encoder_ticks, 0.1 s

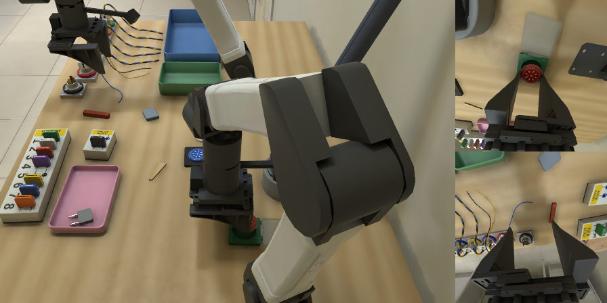R joints 1 27 73 82 90 1, 399 -295 118, -3 -1 -100, 0 100 -1, 75. L joints 68 -13 135 59 90 66, 92 116 41, 0 0 -100, 3 100 0, 39. Camera 153 561 600, -4 -74 -67, -100 4 2
2058,2352,2873,2986,3076,2059,75,2818,1900,3580,2714,3073,2798,39

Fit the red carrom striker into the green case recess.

2058,2352,2873,2986,3076,2059,75,2818,1900,3585,2707,3073,2796,37
